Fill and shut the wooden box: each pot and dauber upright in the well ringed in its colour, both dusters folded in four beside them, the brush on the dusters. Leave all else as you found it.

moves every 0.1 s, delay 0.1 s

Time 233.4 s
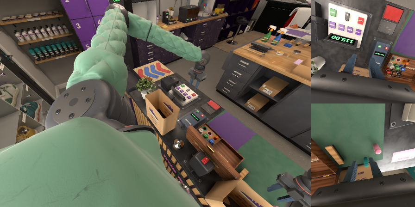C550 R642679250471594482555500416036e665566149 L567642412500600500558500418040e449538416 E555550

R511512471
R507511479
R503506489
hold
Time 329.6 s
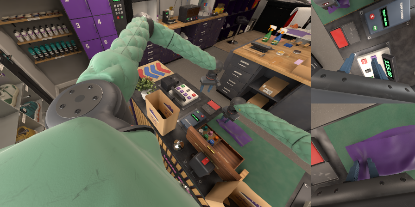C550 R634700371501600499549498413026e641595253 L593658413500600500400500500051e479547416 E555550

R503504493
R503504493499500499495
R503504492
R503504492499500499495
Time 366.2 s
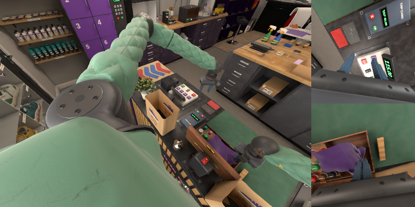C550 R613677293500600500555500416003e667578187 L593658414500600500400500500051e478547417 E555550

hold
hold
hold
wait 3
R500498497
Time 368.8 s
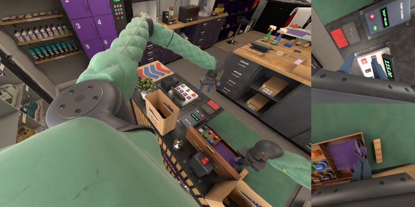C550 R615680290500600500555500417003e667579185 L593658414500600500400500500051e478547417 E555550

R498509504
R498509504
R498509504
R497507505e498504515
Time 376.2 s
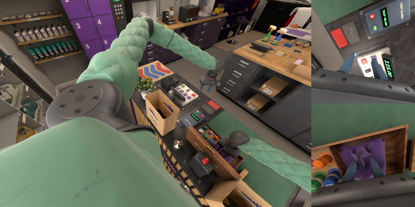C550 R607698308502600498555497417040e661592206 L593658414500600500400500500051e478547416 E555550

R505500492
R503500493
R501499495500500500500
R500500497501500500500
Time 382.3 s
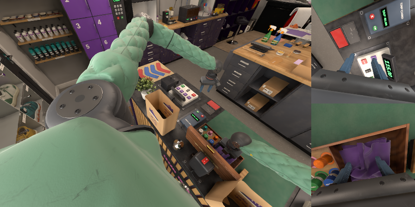C550 R606697309499600501555502416072e661593204 L593658414500600500400500500051e478547416 E555550

R500489498501500500493
R501492497
R503497495500500500487
R504499494
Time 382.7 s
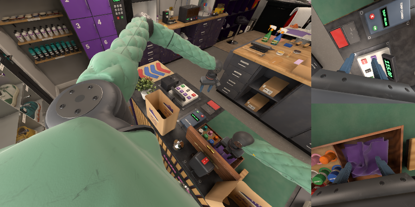C550 R606694308499600502555502417058e662592203 L593658414500600500400500500051e478547416 E555550

R504499494500500500494
R504499495
R504499495500500500493
R504499494
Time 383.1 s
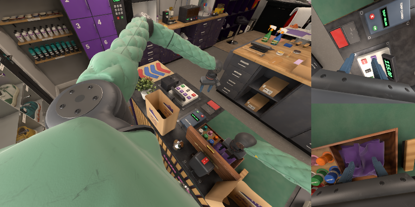C550 R608694307499600502555502417045e662591200 L593658414500600500400500500051e478547416 E555550

R504500494
R503503496
R501506497
R499507498
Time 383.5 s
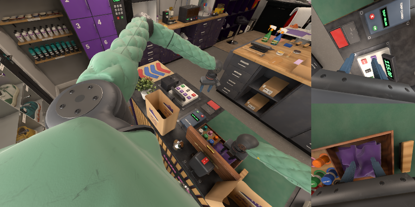C550 R610695305499600502555502417046e662592199 L593658414500600500400500500051e478547416 E555550

R499506499
R499503499
hold
hold
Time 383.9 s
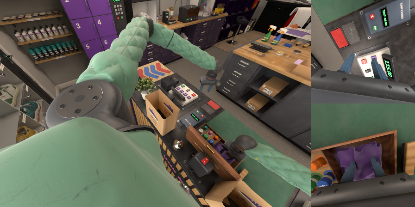C550 R610698305499600502555502417046e662593199 L593658414500600500400500500051e478547416 E555550

R500499498
Re500498506
hold
hold
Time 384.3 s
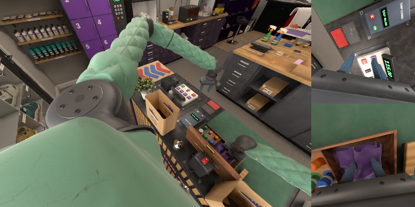C550 R610698305499600502555502417046e662592200 L593658414500600500400500500051e478547416 E555550

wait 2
R500500499
R500501499
R499502499
hold
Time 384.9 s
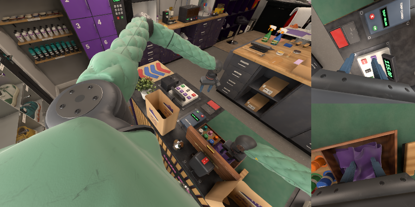C550 R610698305499600502555502417046e662592200 L593658414500600500400500500051e478547416 E555550

hold
hold
R500502498
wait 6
R499501499500500500505
R498501500
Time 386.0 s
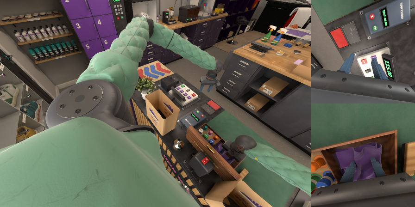C550 R610698305499600502555502417046e662592200 L593658414500600500400500500051e478547416 E555550

R498502501500500500510
R498502501
R498501501501500500506
R497501501
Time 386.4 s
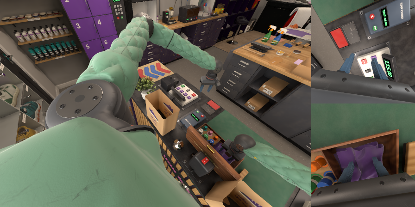C550 R610698306499600501555501417061e662593202 L593658414500600500400500500051e478547416 E555550

R497502501500500500505
R497502502
R498501502500500500505
R498501501
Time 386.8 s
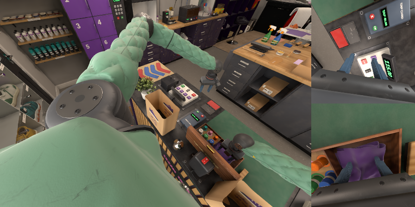C550 R609698307500600501555501417071e661593203 L593658414500600500400500500051e478547417 E555550

R498502501501500501505
R498502501
R498502500500500500500
R498501500
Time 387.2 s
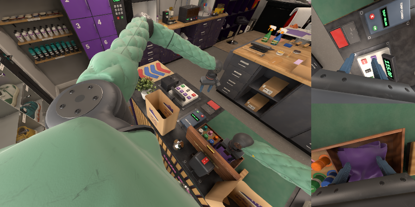C550 R608698308499600501555502417076e661593204 L593658414500600500400500500051e478547417 E555550

hold
R499502499
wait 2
R500501498
R501501497
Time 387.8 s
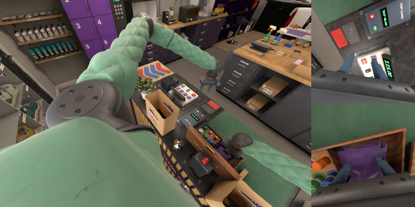C550 R608698308499600501555501417076e661593204 L593658414500600500400500500051e478547416 E555550

R501501496
R502500494
R503500494
R502501494
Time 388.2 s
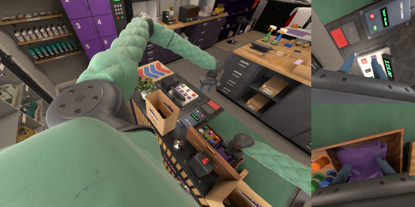C550 R609698307499600501555502417076e662593202 L593658414500600500400500500051e478547416 E555550

R501501495
R501500496
R501500497
hold
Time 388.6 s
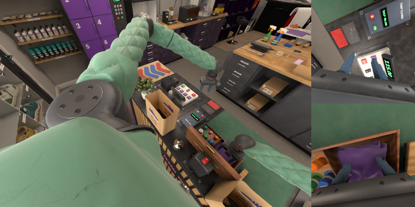C550 R610698306499600501555502417076e662593201 L593658414500600500400500500051e478547416 E555550

hold
R500492498
R500484498500500500497
R500476499
R500470499
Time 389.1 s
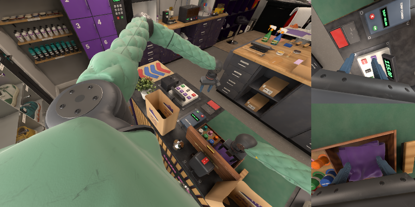C550 R609694306499600501555502417073e663590200 L593658414500600500400500500051e478547416 E555550

R501468499e504484503
R501469499e504483504
R503468500499500500500
R504469500
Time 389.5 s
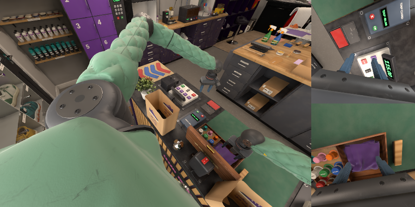C550 R610680306499600501555501417073e665582199 L593658414500600500400500500051e478547416 E555550

R506469501
R506469500500500499497
R507469500
R507469501499500500500e503483503
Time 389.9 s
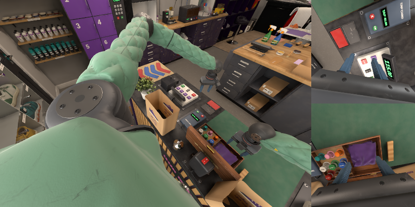C550 R613667307500600501555501417070e667575197 L593658414500600500400500500051e478547416 E555550

R506476501e502485505
R503484501
R502491500
hold
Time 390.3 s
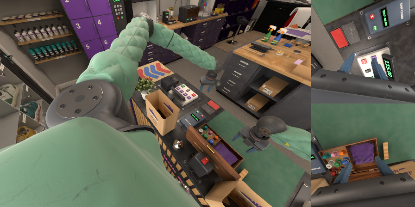C550 R615658308500600500555500417070e667570197 L593658414500600500400500500051e478547416 E555550

R500499498
hold
hold
hold
R501489498500500500497 L496489495
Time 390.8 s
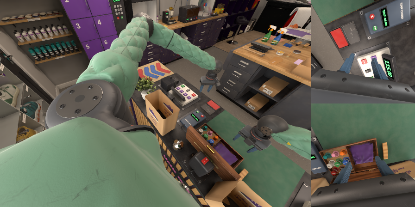C550 R615658308500600500555500417070e667570197 L593658414500600500400500500051e478547416 E555550

R502478496 L494479490500500500504
R504469493 L492471485
R507465490500500500494 L490468481500500500507
R509466488 L490468479e498488499
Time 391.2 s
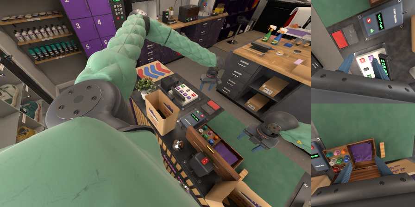C550 R617647305500600500555500417061e669564193 L590647408500600500400500500058e472543416 E555550

R510470487e502485489 L491471477
R512476485500500500500e502483486 L492475475
R513479485e501488485 L493478474
R514483481e501493480 L493482472e503500500
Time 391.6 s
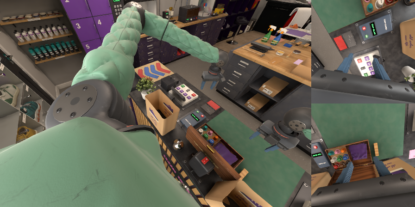C550 R623636300500600500555500417061e670557185 L586637398500600500400500500058e468536417 E555550

R516482478 L494481470500500501503
R518484475 L494484467
R520485472 L496484464
R521489469 L497487462
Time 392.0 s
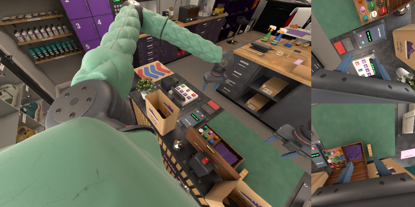C550 R631629290500600500555500417061e669553171 L584630384500600500400500500061e468535416 E555550

R522492469 L497489462e516496499
R519494473 L498492468e516496499
R512497481 L499496478e515497499
R506498491 L499498489
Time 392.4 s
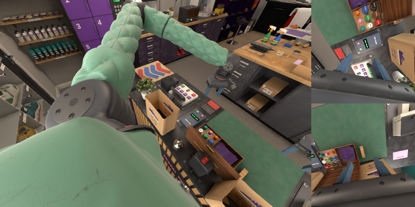C549 R639627280500600500555500417061e667552158 L583626372499600500400499500061e471533417 E555550

L499499497
hold
R498499500
hold
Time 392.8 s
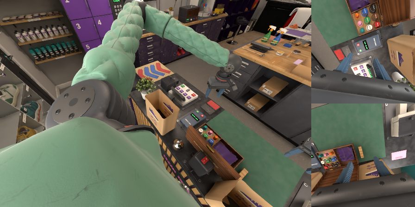C550 R639627279500600500555500417061e667552157 L583627371499600500400499500061e472532416 E555550

hold
R499499497
hold
hold
